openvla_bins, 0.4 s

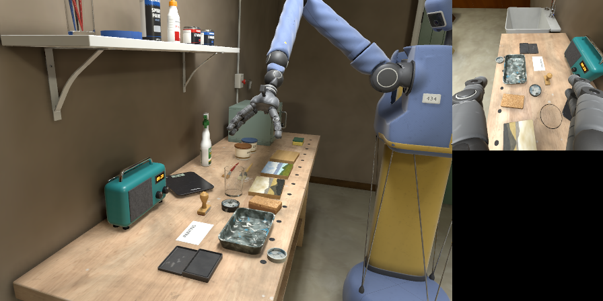R 103 -70 1158, -34 82 -46, -90 -13 42, 152, tips 0 -92 177, 15 90 178, -15 90 178. Camera 547, 2 -96 -29

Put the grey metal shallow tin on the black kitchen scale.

128 139 118 129 121 126 255 128 128 128 128 128 128 128 128 128
